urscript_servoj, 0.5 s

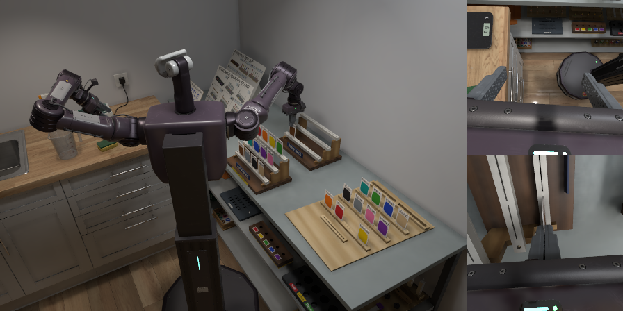R joints -61 144 10 62 -38 50 96, 564 -489 123, -3 5 -100, -43 90 6, 0. L joints 43 131 -36 118 -54 66 50, 333 380 360, 22 -60 -77, -94 -35 0, 110. Torso joints 779. Base. Camera -1214 -172 1162, 82 0 -57, -3 -100 -5
servoj([-1.0575, 2.5102, 0.1713, 1.0884, -0.6706, 0.8701, 1.6839]) # right
rq_move(255) # right
servoj([0.7495, 2.2864, -0.6204, 2.0539, -0.9387, 1.1477, 0.8641]) # left
rq_move(0) # left
set_torso([0.779])
set_base([0.000, 0.000, 0.0000])

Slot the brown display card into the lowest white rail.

servoj([-1.0753, 2.5103, 0.1772, 1.0771, -0.6638, 0.8700, 1.6869]) # right
servoj([0.7463, 2.2841, -0.6174, 2.0524, -0.9387, 1.1467, 0.8656]) # left
set_base([0.000, 0.000, -0.0001])
